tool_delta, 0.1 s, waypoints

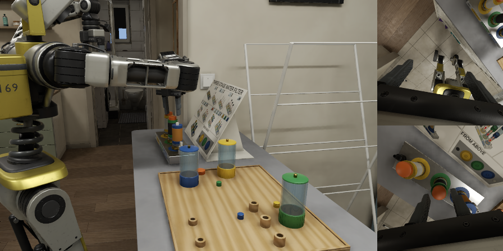R -65 251 1190, 7 99 12, 88 0 -47, 44. L -380 53 1236, 0 100 0, 71 0 -70, 110. Base. Camera 414, 0 25 97, 100 0 0

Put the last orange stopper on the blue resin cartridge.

R483544477494500540502 L501500500 B500500500
